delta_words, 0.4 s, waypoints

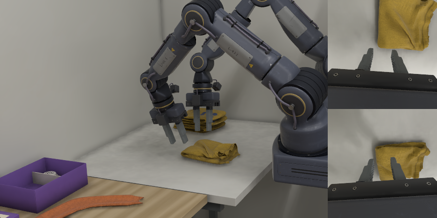R 109 509 1816, -3 97 -22, 82 -10 -57, 35. L 20 514 1707, 30 95 12, 79 -18 -59, 40. Base. Camera 1362, -1 23 97, 100 5 0

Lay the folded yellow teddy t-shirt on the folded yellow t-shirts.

R left 11 down 15 away 4 tipnear 1 tipright 1 open 3 L right 13 down 10 away 18 tipnear 1 close 1
